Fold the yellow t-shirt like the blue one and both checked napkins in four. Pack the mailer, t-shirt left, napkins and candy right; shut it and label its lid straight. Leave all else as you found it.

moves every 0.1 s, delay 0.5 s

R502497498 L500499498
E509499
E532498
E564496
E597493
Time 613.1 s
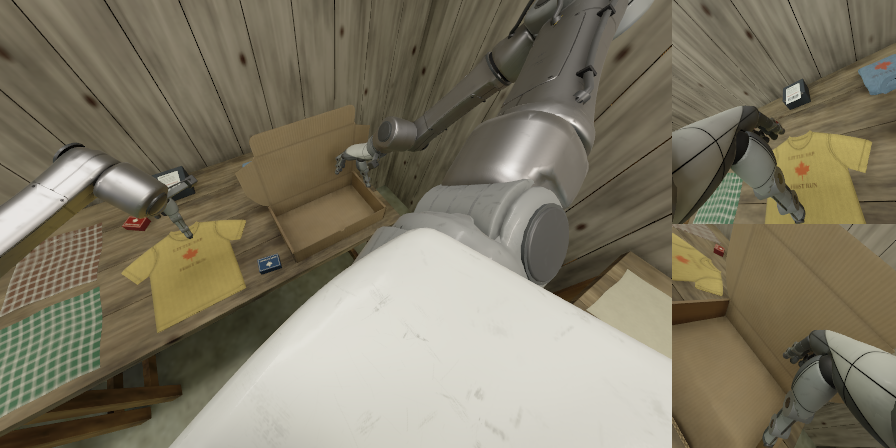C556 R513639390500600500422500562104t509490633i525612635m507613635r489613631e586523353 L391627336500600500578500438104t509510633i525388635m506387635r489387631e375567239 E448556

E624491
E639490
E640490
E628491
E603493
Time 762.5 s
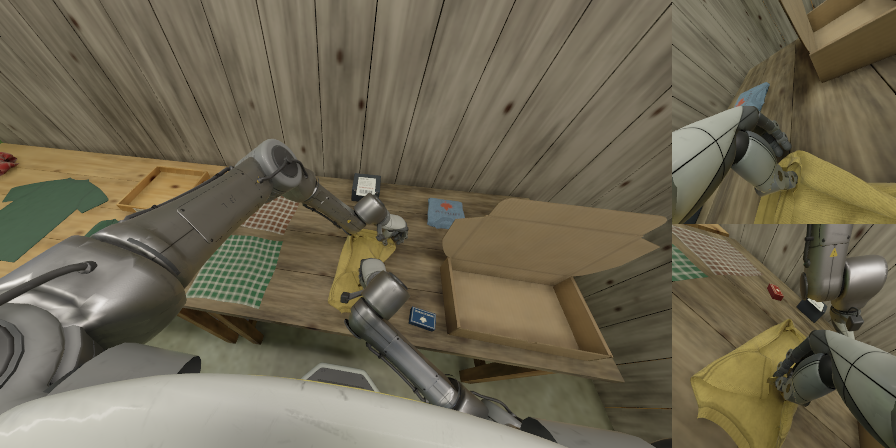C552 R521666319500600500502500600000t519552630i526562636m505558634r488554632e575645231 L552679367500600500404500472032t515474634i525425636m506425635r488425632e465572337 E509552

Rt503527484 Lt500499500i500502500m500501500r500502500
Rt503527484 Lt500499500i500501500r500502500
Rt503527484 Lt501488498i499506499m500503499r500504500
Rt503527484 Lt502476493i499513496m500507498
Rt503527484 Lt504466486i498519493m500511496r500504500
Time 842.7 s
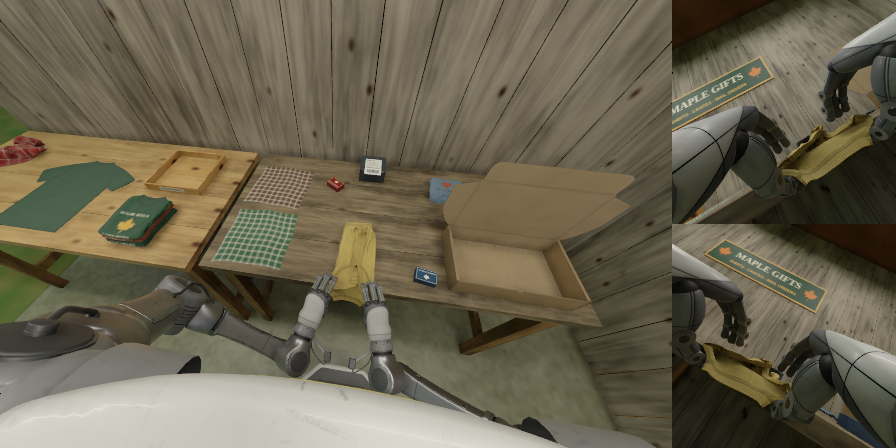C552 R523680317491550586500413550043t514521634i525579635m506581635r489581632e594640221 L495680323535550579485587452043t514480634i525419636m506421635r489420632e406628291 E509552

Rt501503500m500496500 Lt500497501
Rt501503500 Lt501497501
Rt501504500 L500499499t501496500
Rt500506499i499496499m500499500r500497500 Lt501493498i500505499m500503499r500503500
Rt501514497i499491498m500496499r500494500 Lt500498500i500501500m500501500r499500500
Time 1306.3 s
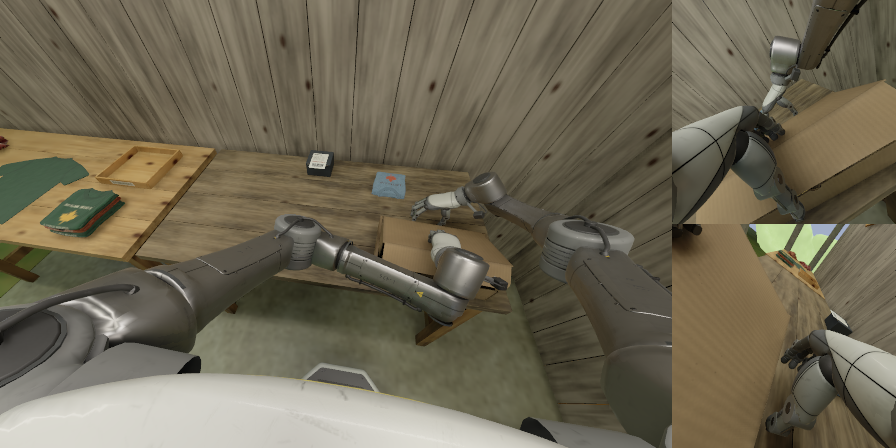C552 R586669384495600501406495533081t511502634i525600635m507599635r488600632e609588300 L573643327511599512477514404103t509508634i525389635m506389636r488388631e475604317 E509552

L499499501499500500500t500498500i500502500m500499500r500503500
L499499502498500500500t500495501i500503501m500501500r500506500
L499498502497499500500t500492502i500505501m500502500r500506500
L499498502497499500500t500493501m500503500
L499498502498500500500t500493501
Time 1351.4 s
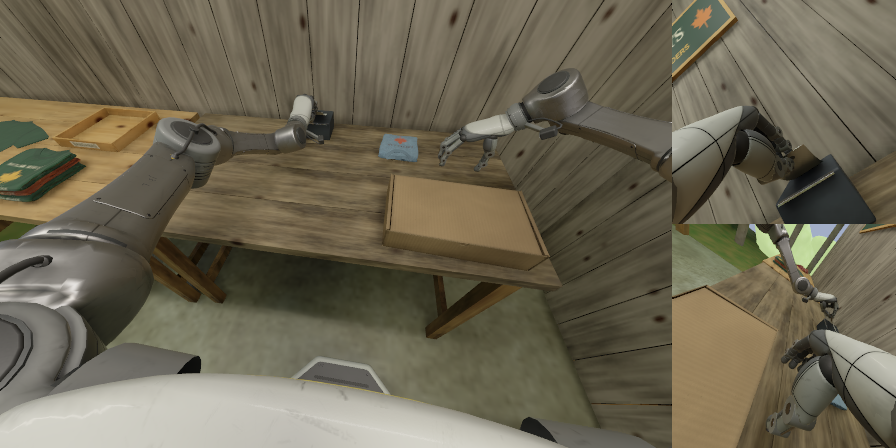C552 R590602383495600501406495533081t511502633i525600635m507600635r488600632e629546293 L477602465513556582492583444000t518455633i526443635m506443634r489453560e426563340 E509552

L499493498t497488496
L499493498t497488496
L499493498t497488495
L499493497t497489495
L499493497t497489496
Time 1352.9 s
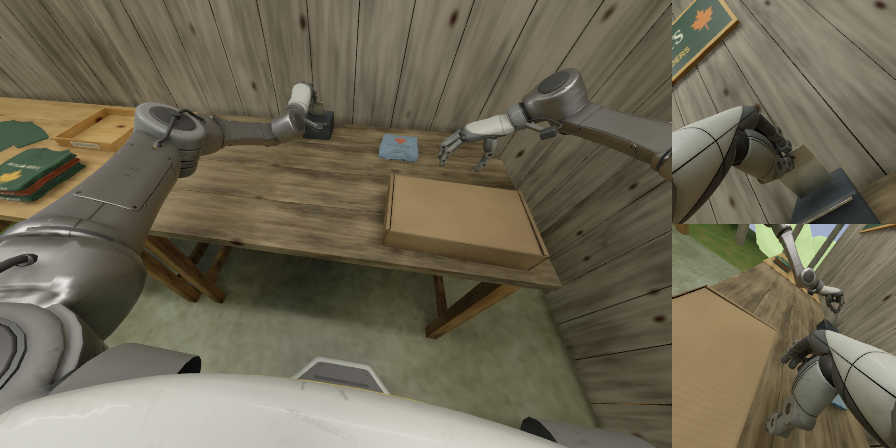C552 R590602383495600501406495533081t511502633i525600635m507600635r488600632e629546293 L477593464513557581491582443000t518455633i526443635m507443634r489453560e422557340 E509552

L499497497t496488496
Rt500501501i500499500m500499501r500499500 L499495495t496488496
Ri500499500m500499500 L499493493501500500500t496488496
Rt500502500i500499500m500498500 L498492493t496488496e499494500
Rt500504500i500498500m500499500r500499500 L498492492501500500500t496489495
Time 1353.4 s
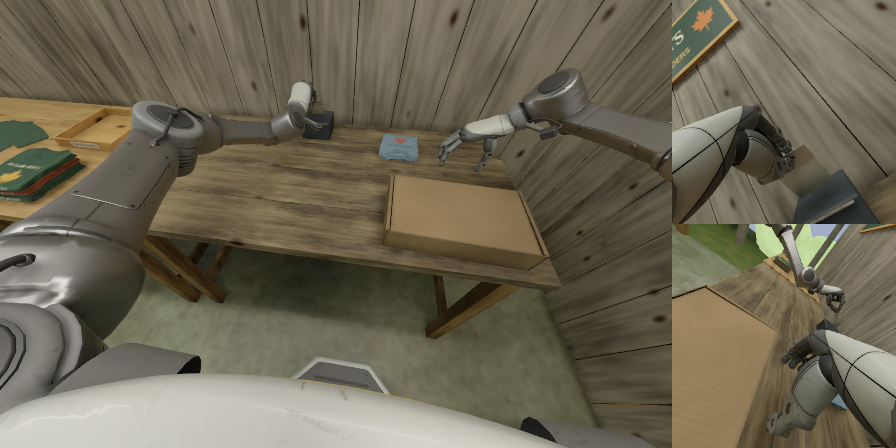C552 R590602383495600501406495533081t511502633i525600635m507600635r488600632e629546293 L477592464513557581491582443000t518455633i526443635m506443634r489453560e421557340 E509552

Rt500500499i500499500m500499500 L500493491t496489495
Rt500501500i500499500m500499500r500498500 L499493490501500500500t496489495
R499498499i500499500r500499500 L499492490502500500500t496489496
Rm500499500r500498500 L500493488t495489496
Rt500501500i500499500m500499500 L499494487502500499500t495489496
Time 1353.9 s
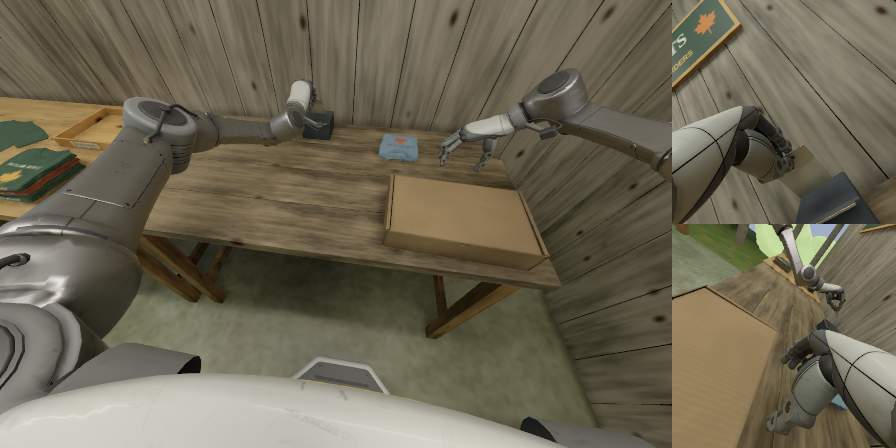C552 R590602383495600501406495533079t511503634i525599635m507598635r488600632e629546293 L476590462512557581491582444000t518455633i526443635m507443634r489453560e419554340 E509552

Rt500504500i500498500 L499495486t495488496
Rt500501500i500499500m500499500 L500498485502501500500t495488496
R499498498i500499500m500498500r500499500 L501498483t495488496e495497499
Rt500501500i500498500m500499500 L503498481501500500500t495489496
Rt500503500r500498500 L505497478502500499500t495489496
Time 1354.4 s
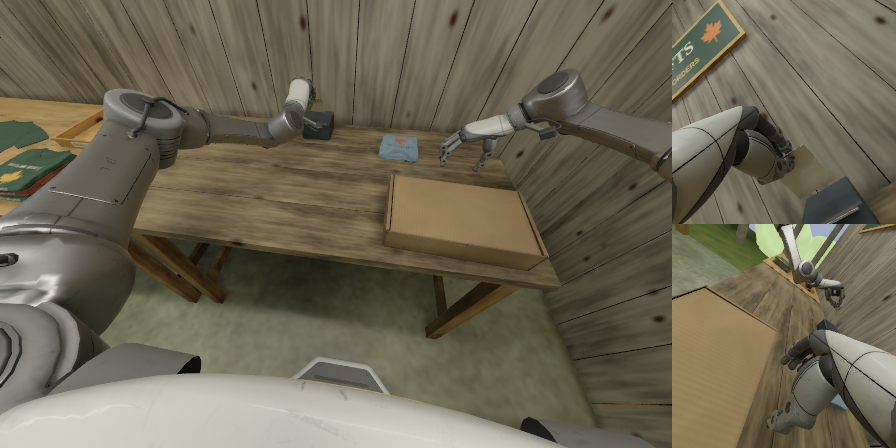C552 R589602383495600501406495533075t511505634i525597635m507597635r488598631e629546293 L477587457512555583491584446000t518455633i526444635m507443634r489453560e414551339 E509552

Rt500501500m500499500r500499500 L507498474t495489496
Rm500498500r500498500 L509498472502500500500t495489496e496499499
Rt500501500i500499500m500499500 L511498470502500500500t495489496e498498500
R500498499t500501500m500498500 L514499468502501500500t495489496i498508497e499500500
Ri500498500r500499500 L515499466t495489496e499501500
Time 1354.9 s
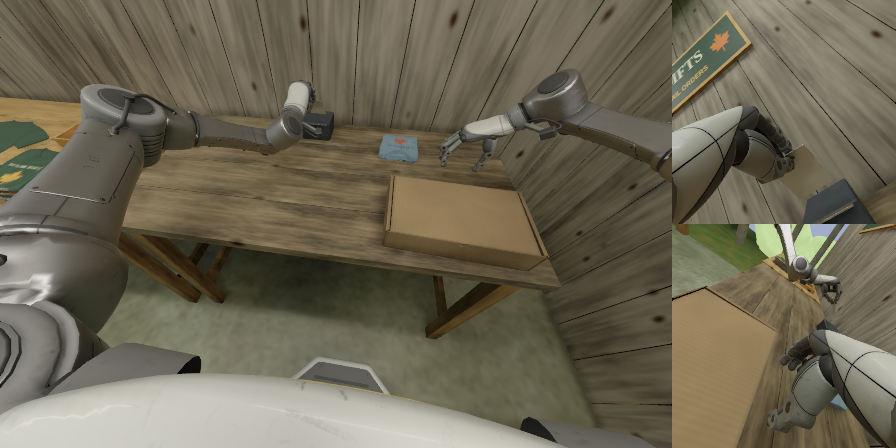C552 R589602383495600501406495533072t511507634i525595635m507595635r488596631e629546293 L477586449513552584491585448000t518455633i526443635m507443634r489453560e409549337 E509552

Rt500503500i500498500m500499500r500499500 L516499464502500499500t495489496e501503500
Rt500501500m500499500 L517499463t495489496e503504501
Rm500498500r500499500 L520499463502501500500t495489496e505506502
Rt500501500i500499500m500499500r500499500 L521499463502501500500t495489496m499505498e509507504
R499499499m500498500r500498500 L521500463502500500500t495489496e511509504
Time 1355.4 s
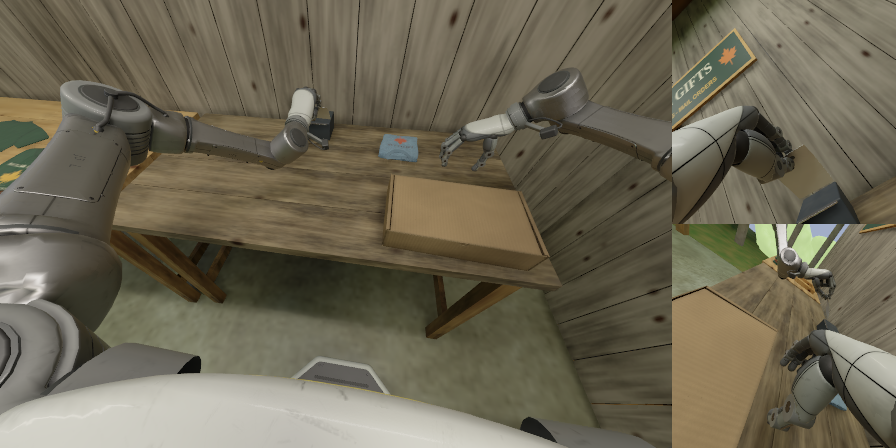C552 R589602383495600501406495533068t512509634i525593635m506594635r488594631e629546293 L483585434514549586492587451000t518455633i526443635m507443634r489453560e405548335 E509552

Ri500499500r500499500 L522499463502500500500t495489495e514510505
Rt500504500i500498500r500498500 L523499464502501499500t495489495m500506497e517508506
Rt500501500m500499500 L524501464502501499500t495489496
Rt500503500i500498500m500499500r500498500 L527501464502500500500t495488496
Rt500501500m500499500 L529501463502500500500t495488496e527513507
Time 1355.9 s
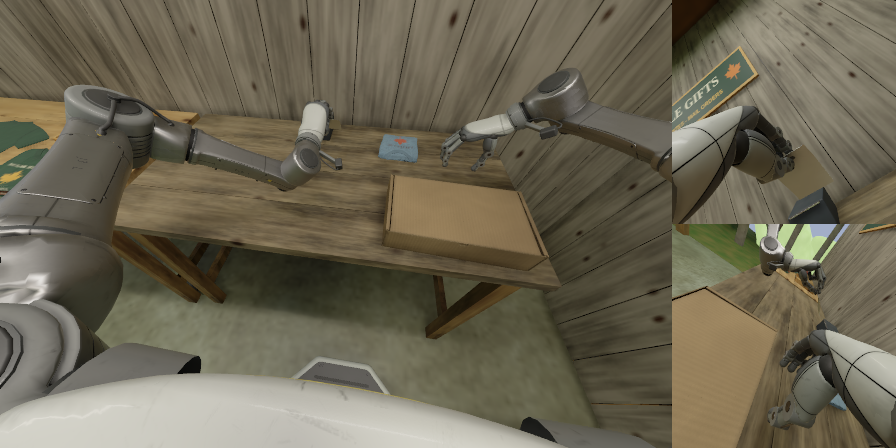C552 R590602383495600501406495533064t512511634i525591635m506592635r488593631e629546294 L493585414515546587492589454000t518455633i526444635m507443634r489453560e406549336 E509552

R499499498501499500500t500503500i500498500r500498500 L532501461502501500500t495488496e533513507
R499499498501498499500t500501500m500499500 L535501460t495488496e536516506
R499499498t500502500 L536502461502501500500t495488495e540516505
R498498498501499500500t500501500i500499500m500499500r500499500 L536502462t495488495e539522502
R498498497501499500500r500498500 L537502463502501499500t495488495e536538496
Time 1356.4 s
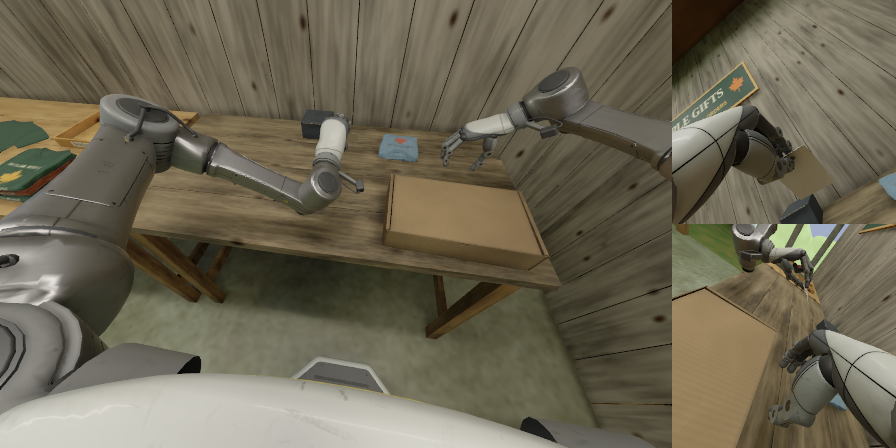C552 R589602383495600501406495533060t513513634i524589635m506590635r489590631e628546294 L506585395516543589493590457000t518456633i526444635m507443634r489453560e414554339 E509552

R498499497501498499500t500506500i500496500m500498500r500498500 L536503465t494488496e532549490
R498499497t500501500i500499500m500497500r500498500 L535503468502501499500t494488496e532551485
R498499497501499500500t500504500i500497500r500498500 L533503471t494488496e531550481
R498499497501499500500t500498500i501500500m500497500 L532503475502501500500t494488495e529544480
R498499496t500499500i500499500m500499500 L530503479502501500500t494488495e527537479
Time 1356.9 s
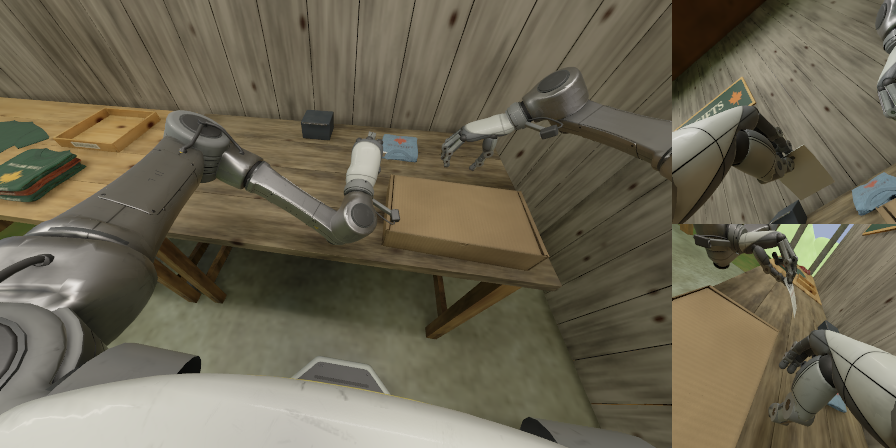C552 R589602383496600502405495531056t513516634i524587635m506589635r489588632e629546293 L525586374517540590492591460000t518455633i526444635m507443634r489453560e434563341 E509552

R498498496501499499500t500499500m500498500r500499500 L527503484502501499500t494488495e524529481
R498498496501498499500t500501500i500499500r500498500 L525503487502501499500t494488495e522522483
R498499497t500503500i500498500 L523503489t494488495e521514487
R499499497500499500500t501509499i500495499m500498499r500498500 L521503490t494488496e521506491
R499499496501499500500t500501500i500499500m500499500 L520503491t494488496
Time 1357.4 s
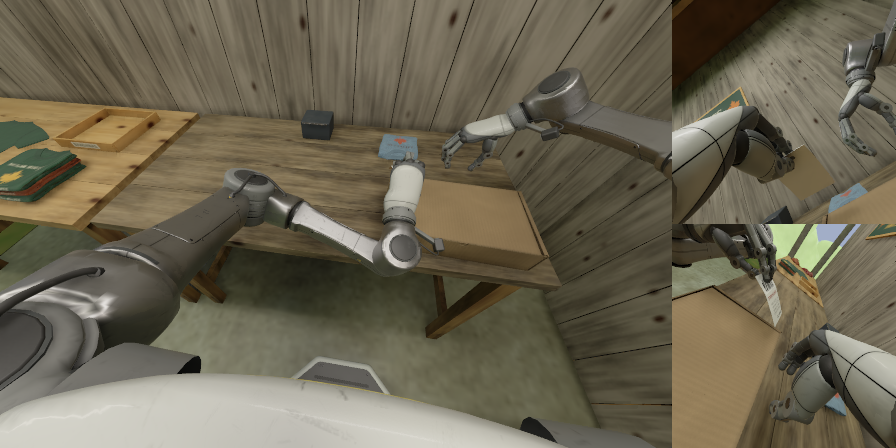C552 R589602382496600504404495528049t513519634i525584635m506585635r489585632e629546293 L544588358518538591492592463000t518455634i526444635m507443634r489453560e451589333 E509552

R498499496501499500500t500505500i500497500m500497500r500498500 L520503491501501500500t494488496
R498499496501499500500t500497500i500500501m500500501 L519503491t494488495
R498499497t500501500m500499500r500498500 L517503492t494488495
R498499497500499499500t500498500i501500500m500498500 L515504493t494488495
R498499496500498499500i500498500r500498500 L515504493500501500500t494488495e514498495
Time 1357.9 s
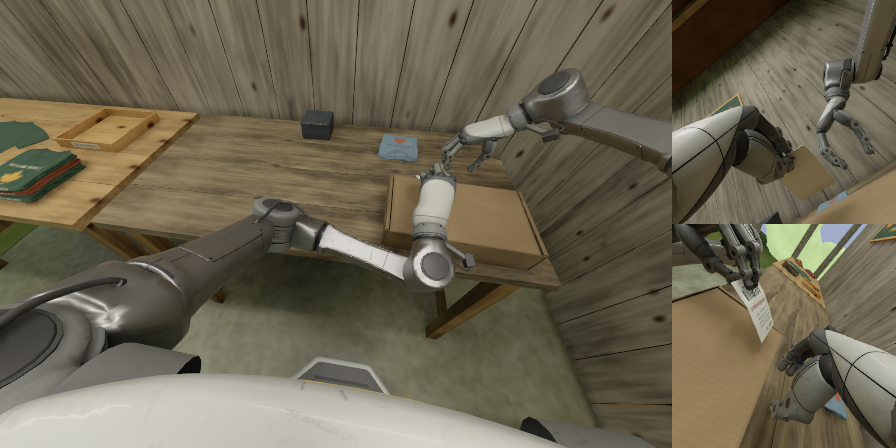C552 R589602381497600505404496526044t514522634i525581635m506583635r489583632e630545292 L558590351519536591493593465000t518455633i526444635m507443634r489453560e464599325 E509552

R498499496t500501500i500497500m500499500 L514504494t494488496e515492498
R498499497501499500500t500507499i499495499m500499499r500498500 L513503495t494488496e515488501
R498499497t500501500i500499500m500498500 L512503495t494488496e513492499
R498499497t500504500i500496500m500498500r500498500 L510503496t494488495e511497496
R498499497t500498500i500501500m500500501 L509503496500501499500t494488495
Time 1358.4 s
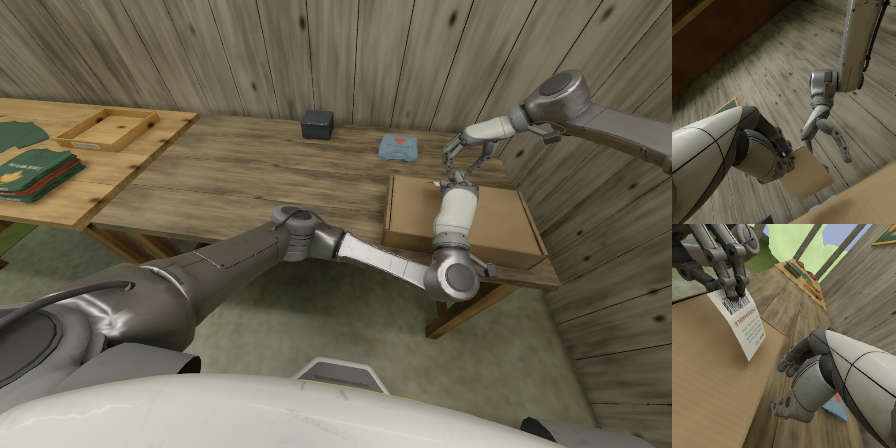C552 R588602380497600506403496524041t514523634i525580636m506581635r489580632e631545291 L569592347519535592492594466000t518455633i526444635m507443634r489453560e474600320 E509552

R499499497501499499500t500499500i500499500 L509503497t494488495
R499499497t500499501i500501500m500498500r500499500 L508503497t494488495
L507502497t494488496
R498499498 L503501498t495488496
Lt495488496
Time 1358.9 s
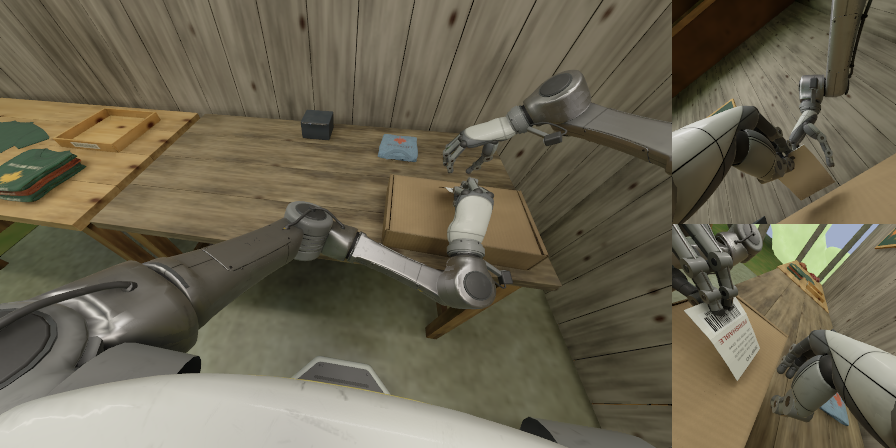C552 R588602378498600507403496522035t515526634i525576636m506578635r489578632e631545290 L576595345520535591492594466000t518455634i526444635m507443634r489453560e481597319 E509552

L499499499t494488495
Lt494488495
Lt494488495
R499498497 L499500500t495488495
R498498496 L499501500t495488496
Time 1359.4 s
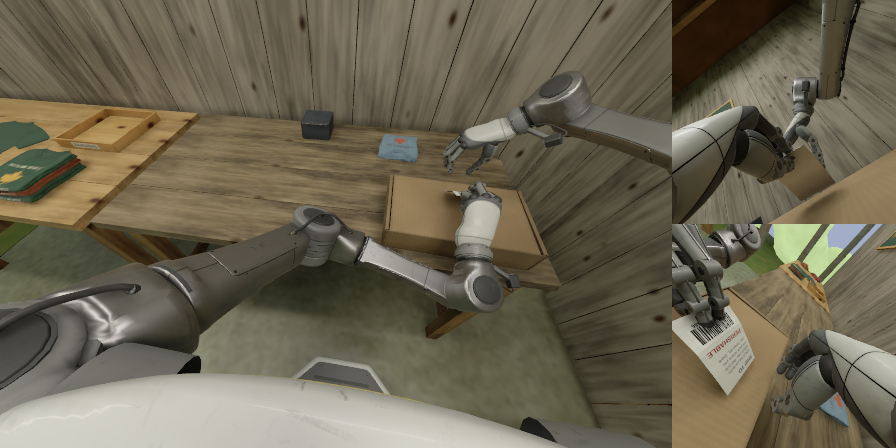C552 R588602378498600508402497522034t514525635i525576635m506576635r489576632e632545289 L580597344521535591492594466000t518455634i526444635m507443634r489453560e485597316 E509552

R498499495 L498502500t495488496
R498499495 L498503500t495488496
R498499494 L498504500t495488495
R497499493 L498504500499500500500t495488495
R497499492 L498504499497500500500t495488495
R497498492500499500500 L499505498496500501500t495488495
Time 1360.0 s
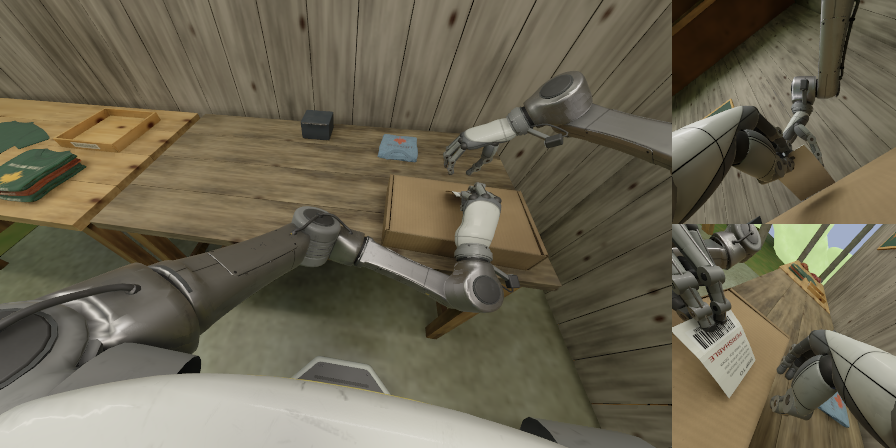C552 R587602377498600508402497522034t514526635i525576635m506576635r489576632e632545289 L581597344521535591492594466000t518455633i526444635m507443634r489453560e485598316 E509552

R497499491 L499505496495500501500t495488496
R497499490 L498505495495500501500t495488496
R498499490 L498505495495500501500t495488496
R497500490 L498504495494500501500t495488495e500501499
R497502490 L498504496494500501500t495488495e501498501
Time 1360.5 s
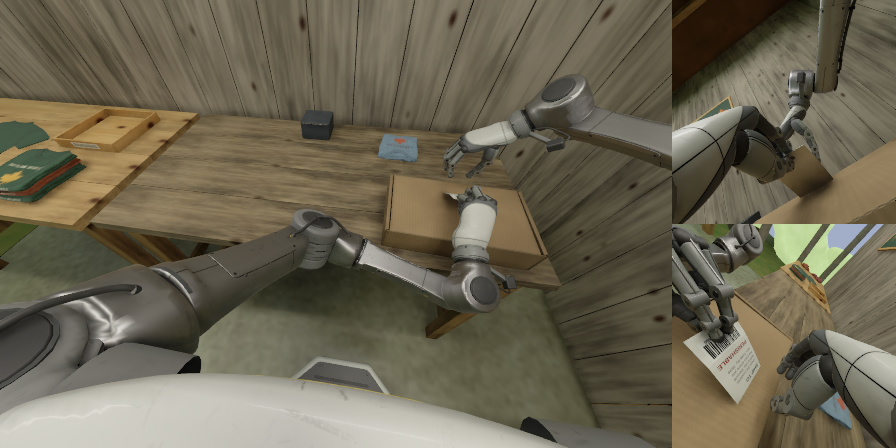C552 R587602374498600508402497521034t514526635i525576635m506576635r489576632e634544286 L580600344521538590492593463000t518455633i526444635m507443634r489453560e484599316 E509552

R497502490 L498504497495500501500t495488495e501496502
R497502490 L499504498496500501500t495488495e501496502
R497502490 L499503498496500501500t495488496e501495503
R497503490 L499503498496500501500t495488496e502495503
R497502491 L499502499496500501500t495488496e502494503
